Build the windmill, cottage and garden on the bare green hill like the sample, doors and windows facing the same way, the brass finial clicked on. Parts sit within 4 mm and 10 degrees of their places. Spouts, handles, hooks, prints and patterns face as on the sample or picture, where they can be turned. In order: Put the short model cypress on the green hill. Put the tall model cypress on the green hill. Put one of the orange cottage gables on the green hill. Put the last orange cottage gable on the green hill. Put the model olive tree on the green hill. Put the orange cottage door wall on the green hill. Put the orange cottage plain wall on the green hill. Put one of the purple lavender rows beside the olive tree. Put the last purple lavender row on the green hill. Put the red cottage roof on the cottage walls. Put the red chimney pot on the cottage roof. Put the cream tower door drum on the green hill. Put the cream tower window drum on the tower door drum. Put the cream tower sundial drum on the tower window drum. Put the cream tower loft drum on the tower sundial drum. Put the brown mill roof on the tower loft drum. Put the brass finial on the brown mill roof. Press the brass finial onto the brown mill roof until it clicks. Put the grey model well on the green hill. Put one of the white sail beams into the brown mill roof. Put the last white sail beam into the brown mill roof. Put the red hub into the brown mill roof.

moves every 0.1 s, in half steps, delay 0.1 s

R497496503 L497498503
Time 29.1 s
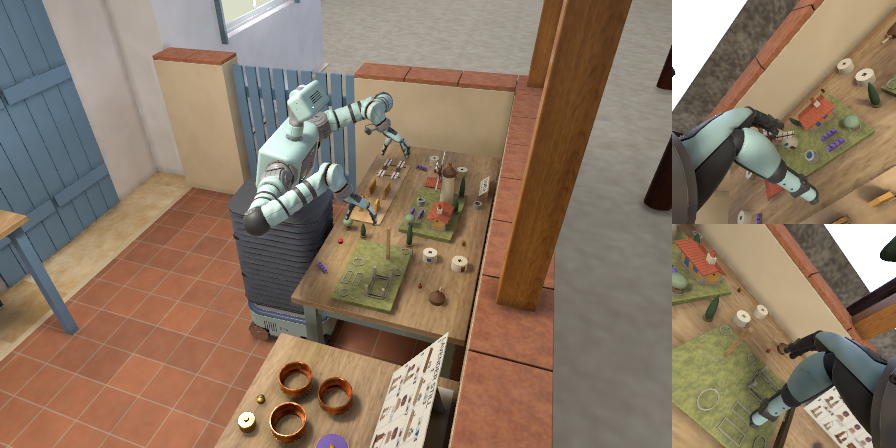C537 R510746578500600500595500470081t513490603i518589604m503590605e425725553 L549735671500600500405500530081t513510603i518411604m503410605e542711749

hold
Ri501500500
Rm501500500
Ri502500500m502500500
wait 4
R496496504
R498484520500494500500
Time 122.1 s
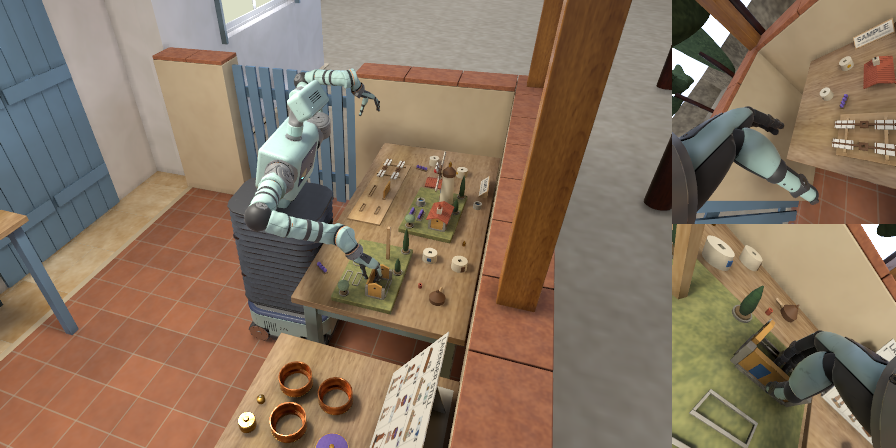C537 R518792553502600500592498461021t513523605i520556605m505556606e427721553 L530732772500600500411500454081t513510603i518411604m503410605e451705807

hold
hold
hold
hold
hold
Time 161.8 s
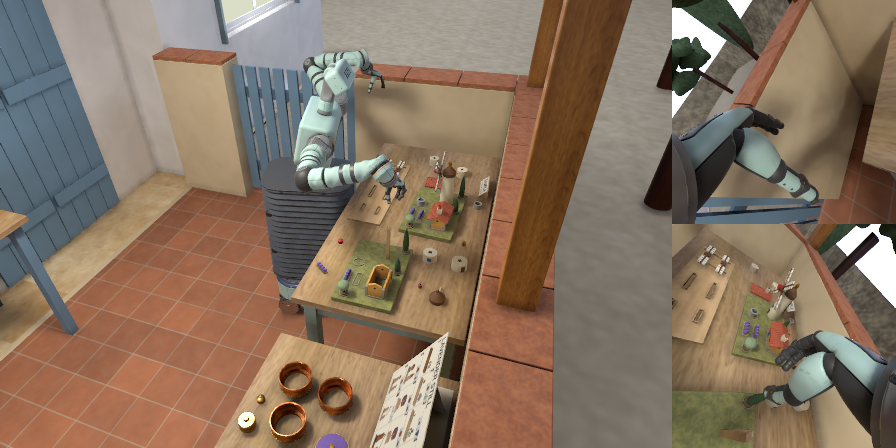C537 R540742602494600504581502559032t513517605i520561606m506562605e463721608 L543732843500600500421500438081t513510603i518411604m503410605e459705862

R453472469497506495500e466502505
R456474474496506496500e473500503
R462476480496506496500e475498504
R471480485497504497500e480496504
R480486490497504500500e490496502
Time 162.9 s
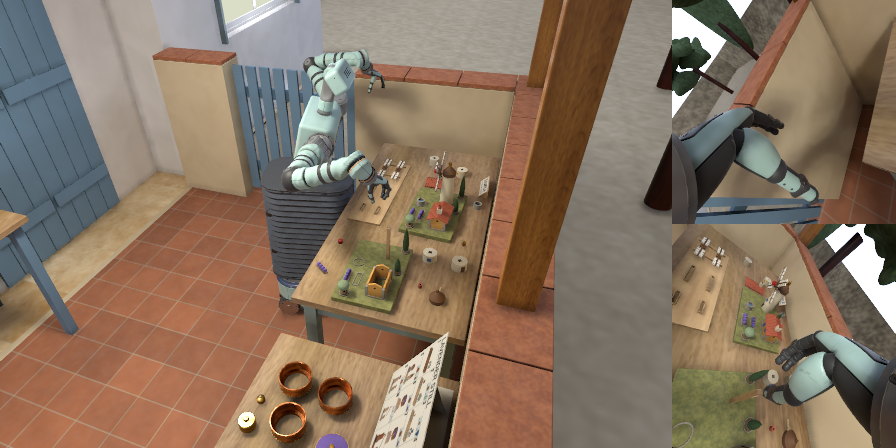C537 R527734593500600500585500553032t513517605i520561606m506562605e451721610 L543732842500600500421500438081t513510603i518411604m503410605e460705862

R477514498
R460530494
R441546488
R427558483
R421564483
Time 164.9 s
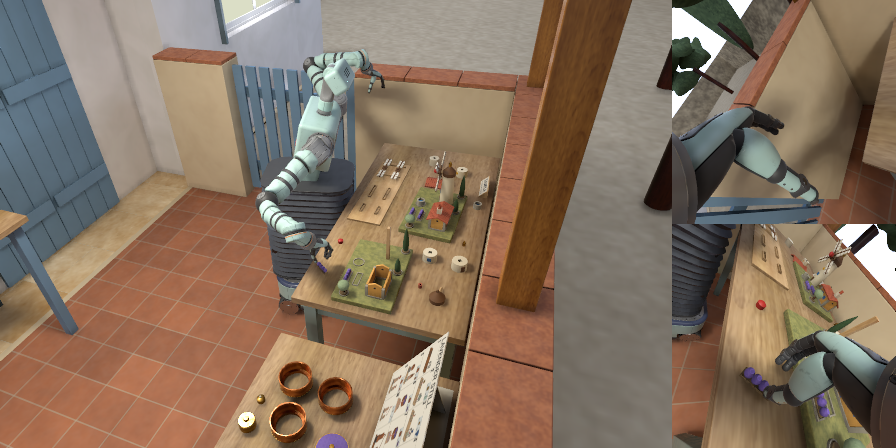C537 R473793582500600500585500553032t513517605i520561606m506562605e420759629 L543732843500600500421500438081t513510603i518411604m503410605e460705862

R499514501
R500530500t500502500i500497500m500497500
R501532501t500505499i500497499m500498499
R499528501t500503500i500497500m500498500
R499522501t500502500i500498500
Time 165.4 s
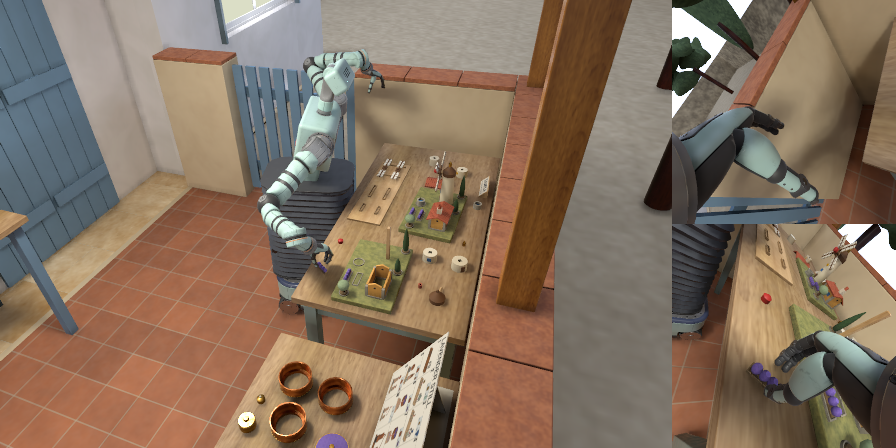C537 R473799582500600500585500553026t513520604i520558605m505559605e421763630 L543732842500600500421500438081t513510603i518411604m503410605e460705862

R499516501t500505499i500497500m500498500
R499508501t500501500i500499500m499500500
Rt500504499i500497499m500498499e504508501
Rt500499500i500501500m500499500
Rt500501500i500497500m500498500
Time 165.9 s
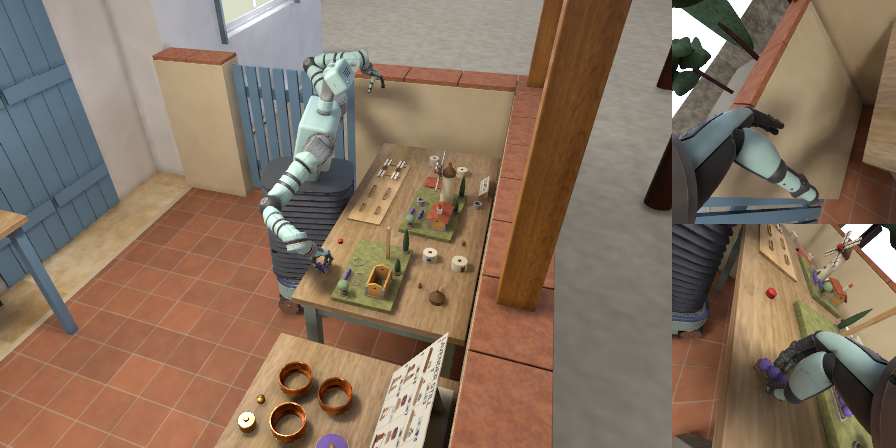C537 R473803582500600500585500553021t513523604i520555605m505557605e423766631 L543732843500600500421500438081t513510603i518411604m503410605e460705862

Rt500502501i500496501m500496501
Ri500495500
Rt500504500i500494500m500495500
Rt500505500i500493500m500495500
Rt500505500i500494500m500495500
Rt500499500i500499499m500495500
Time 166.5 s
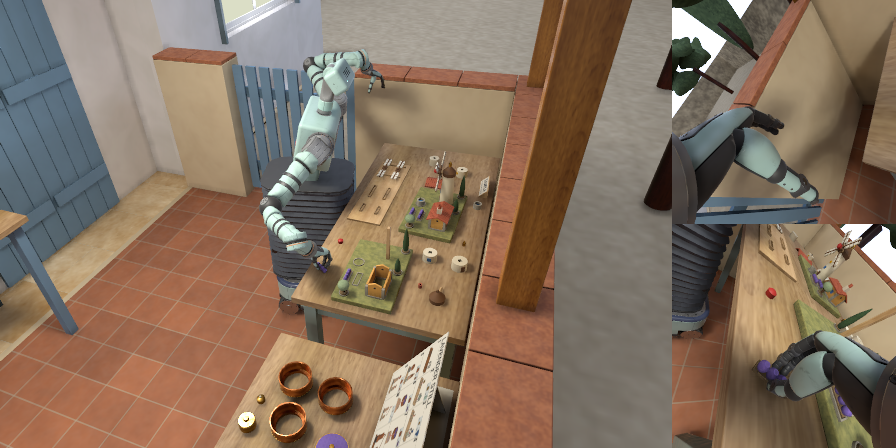C537 R473803582500600500585500553012t513526605i520550606m505551605e423767631 L543732843500600500421500438081t513510603i518411604m503410605e460705862

Rt500503499i499496498m500499499
Rt501508497i499494498m500498498
Rt501514496i499493498m500498498
R500494500t501514496i498492498m500496498
R500484500
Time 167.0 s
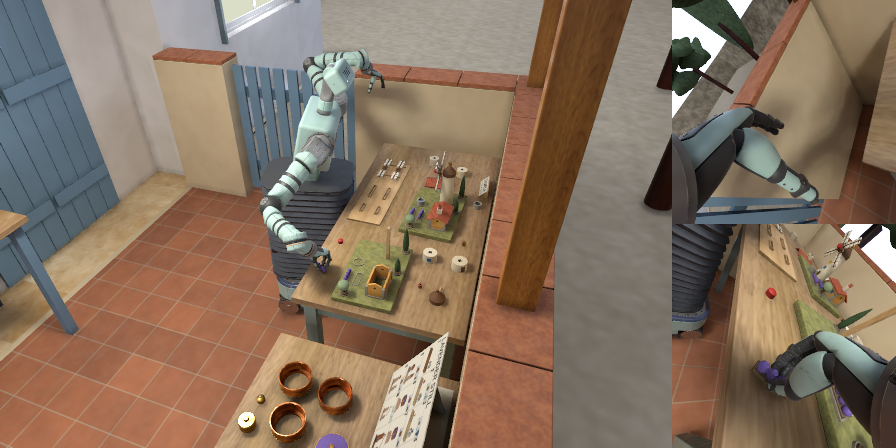C537 R473803582500600500585500553010t512527604i521548606m505549605e423767631 L543732842500600500421500438081t513510603i518411604m503410605e460705862

R499474501
R499464501
R499462501
R499474501
hold
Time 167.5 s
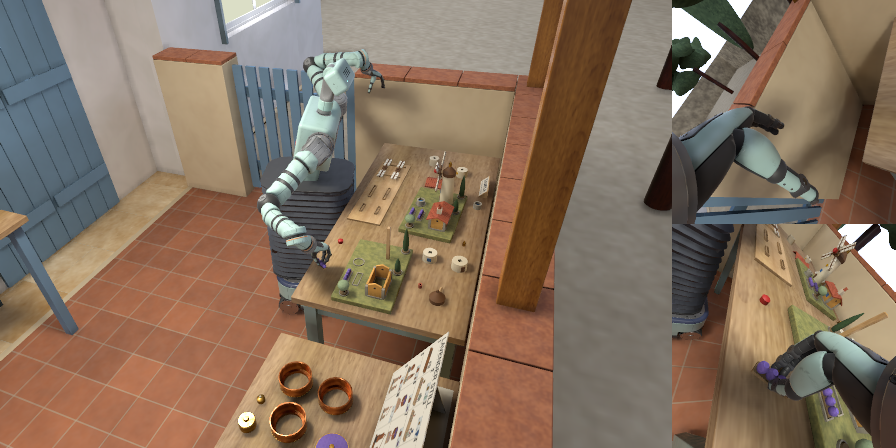C537 R473796582500600500585500553009t512528604i520548606m506550605e421762630 L543732843500600500421500438081t513510603i518411604m503410605e460705862

hold
Rt503512496
R500494500
R504476498500508500500
R510458495500518500500
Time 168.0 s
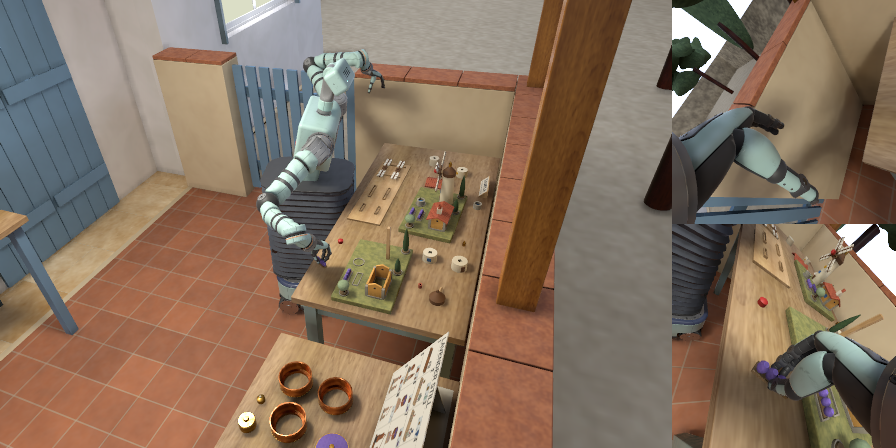C537 R473794582500600500585500552009t512528604i520548606m506549605e421761630 L543732842500600500421500438081t513510603i518411604m503410605e460705862

R521456489503526500500
R533460481503532500500
R541470475501536499500e516498485
R548478470501538499500e523510486
R551486470501538499500
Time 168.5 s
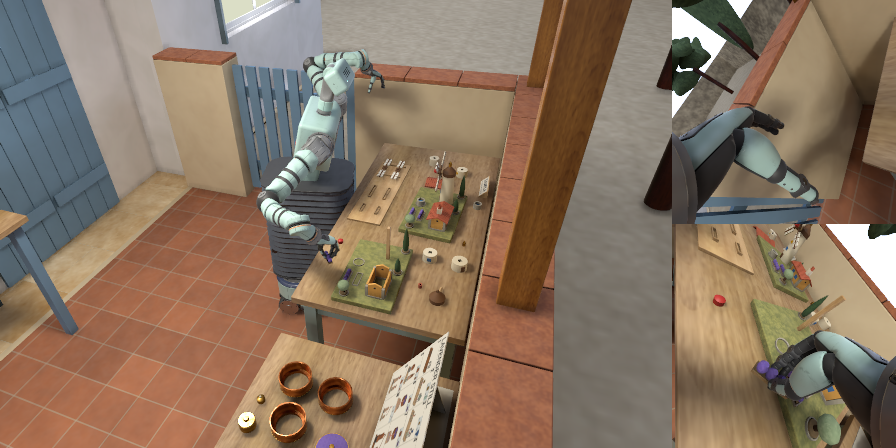C537 R482785577500600502597499526009t513528604i520548606m506549605e422757627 L543732843500600500421500438081t513510603i518411604m503410605e460705862

R551492470500536500500
R551496470501536501500
R551500470501536499500
R551506470501538499500
R551510470500538500500
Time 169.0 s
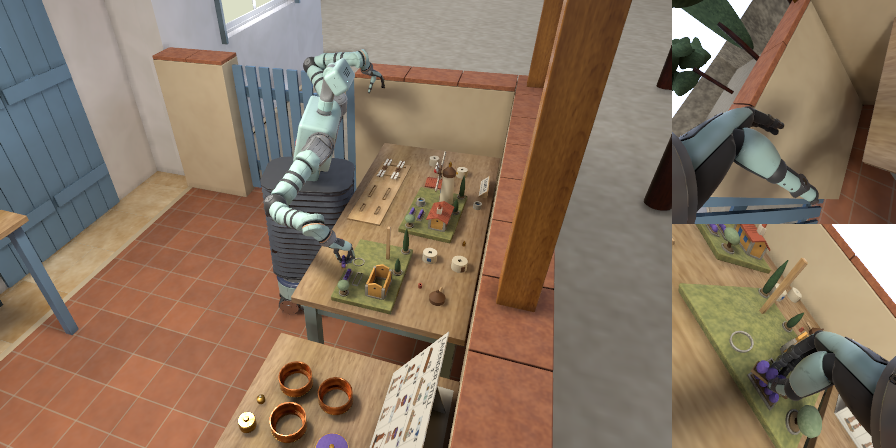C537 R496784568501600504600499490009t513528604i520548606m506549605e429758622 L543732842500600500421500438081t513510603i518411604m503410605e460705862

R545520473500536500500
R537530479501532499500
R523536486501524499500
R512536492500516500500
R504520498
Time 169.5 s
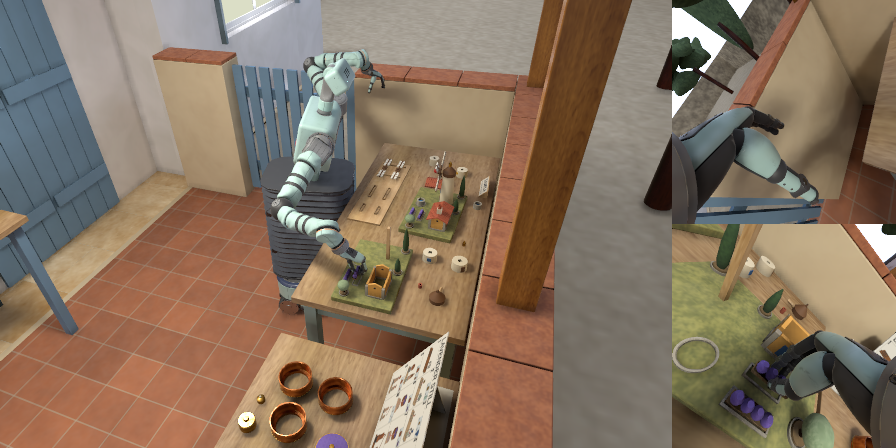C537 R506793561502600506593500462009t513528604i520548606m506549605e436761619 L543732842500600500421500438081t513510603i518411604m503410605e460705862

R499504501499502499500
hold
hold
R499500501
R497504500501498499500
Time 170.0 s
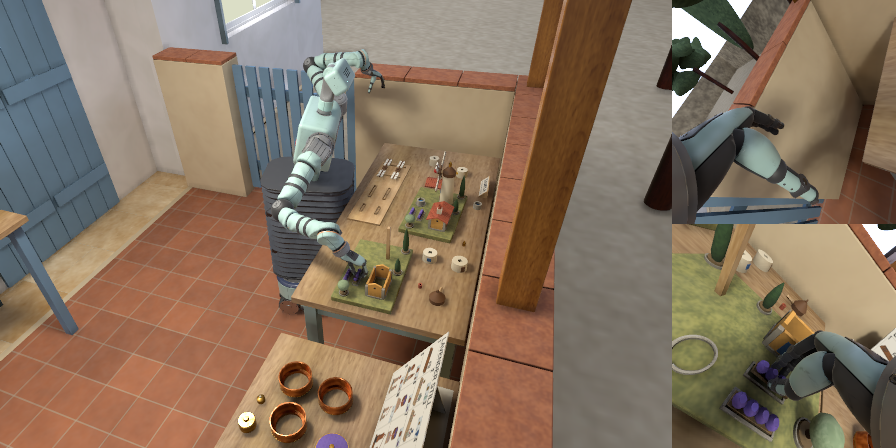C537 R507795561503600505592499460009t513528604i520548606m506549605e436763620 L543732843500600500421500438081t513510603i518411604m503410605e460705862

R497504500
R499504501
R499506501499498499500
R499506501
R499500501500500500500
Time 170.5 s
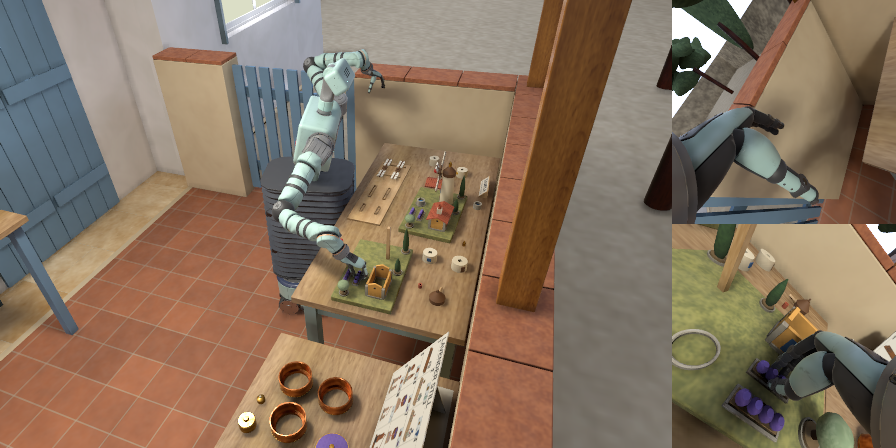C537 R507797561504600505592498462009t513528604i520548606m506549605e437764620 L543732842500600500421500438081t513510603i518411604m503410605e460705862

hold
R499498501
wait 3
Li501500500m501500500
Li502500500
Lm502500500
hold
hold
